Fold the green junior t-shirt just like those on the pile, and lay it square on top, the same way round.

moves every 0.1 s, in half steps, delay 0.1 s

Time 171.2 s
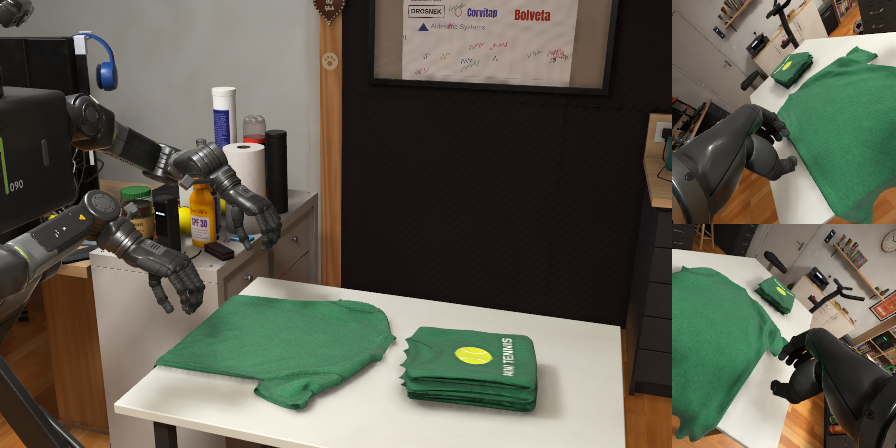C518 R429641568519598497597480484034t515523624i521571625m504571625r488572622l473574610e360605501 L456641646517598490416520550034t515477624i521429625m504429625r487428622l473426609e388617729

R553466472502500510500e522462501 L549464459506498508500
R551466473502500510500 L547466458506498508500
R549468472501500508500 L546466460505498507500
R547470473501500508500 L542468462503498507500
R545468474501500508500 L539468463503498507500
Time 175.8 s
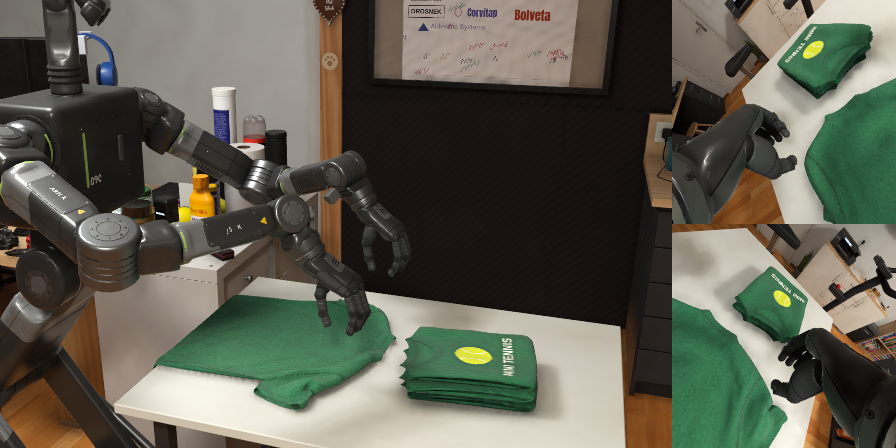C518 R501651563496600501598504479029t515525624i521570625m504570625r488570622l473573610e411601527 L524651626497600502410496543031t515476624i521430625m504430625r487430622l472427609e452621693

R502558504501504502500 L500558489501496502500t500499500i500500501
R501556502 L498558490t500498500i500499500m501500500
R499554503 L497556493t500502500i500499500m500500501
R499550503 L495552493
R499546503 L496546495i500501500m500501500
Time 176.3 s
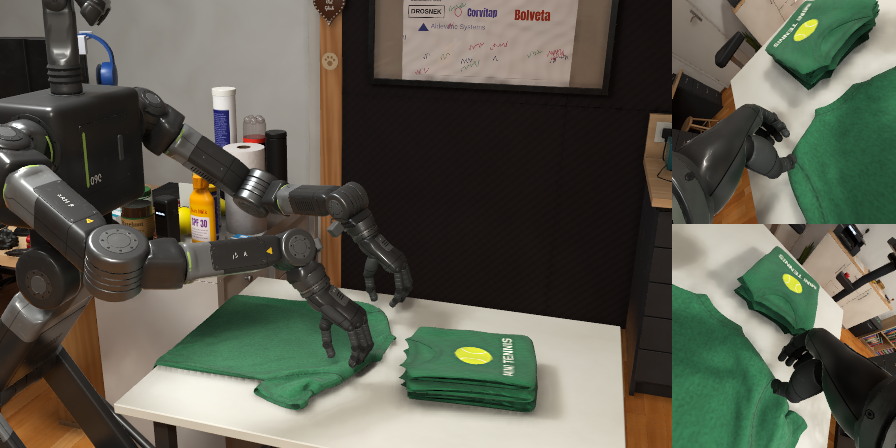C518 R502667563494600501597506476030t515524624i521569625m504570625r488570622l473572610e411608531 L524667624495600502409494540030t515475624i521430625m504430626r487430622l472428609e450626689

R499532503 L497532499
R498518501 L497518499
R498508501 L497510499t500500501
R497510499 L497510499
R497510499 L498510501
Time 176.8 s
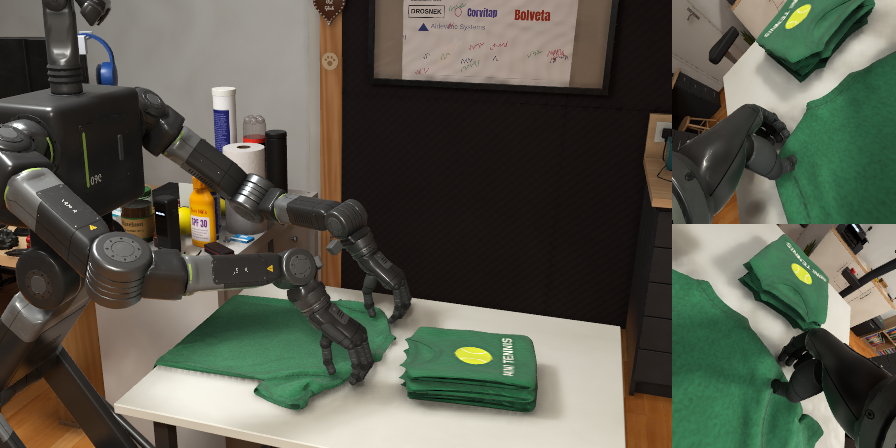C518 R502674564495600501597506476030t515524624i521569625m504570625r488570622l473572610e410611533 L524674623495600502409495540030t515476624i521431625m504431625r487430622l472428609e448627688

R498508501 L498508501
R498504501 L498504501
hold
hold
Rt500501500r500496500l500496500 L496500502t500497499r500504500l500504500
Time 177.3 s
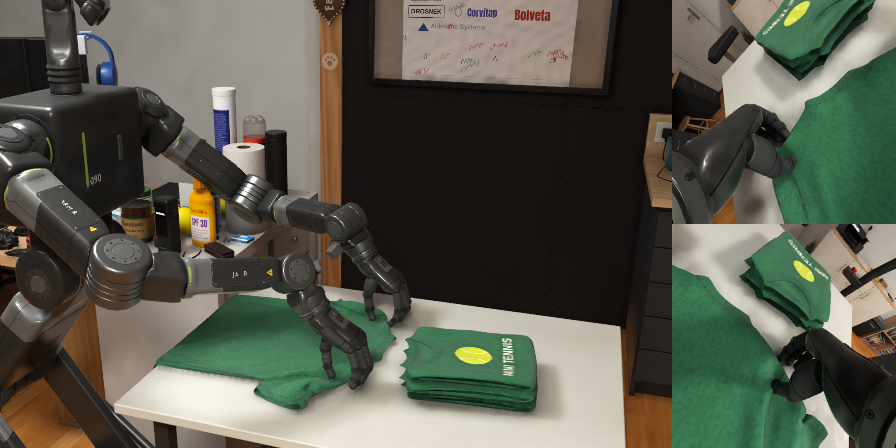C518 R502675564495600501597505476030t515524624i521569625m504569625r488570622l473572610e410611534 L524675623495600502409495540030t515476625i521431625m504431625r487430622l472428609e448628688

R496500500t501507499i500497500m500498500r500495500l500495500 L495500502t501492498i500502500m500501500r500506500l500506500
R494500501t501516496i499493499m500496499 Lt501485496i500506499m500503499
R492500501t502525492i499487497m500493498r500497500l500497500 L495502502t502480494i500510498m500505498l500502500
Rt502524491i499486496m501492498r500497500l500497500 L493500503t502476491i500513496m500507498l500501500
R495498502i500490497m501493498r500496500l500497500 L493498503t502482493i499510497m500507498r500502500l500502500
